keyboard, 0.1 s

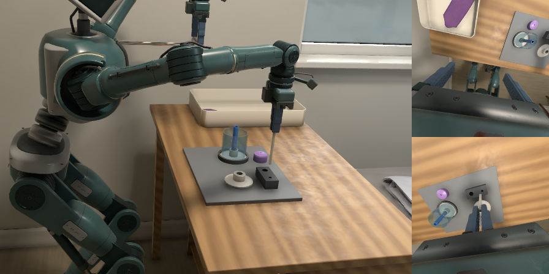R 229 497 1292, 1 100 1, 18 1 -98, 7. L -3 339 1675, 0 100 0, 19 0 -98, 110. Base. Camera 691, 3 39 92, 100 -7 0

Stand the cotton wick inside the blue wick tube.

R> a10 r9 w17 x2
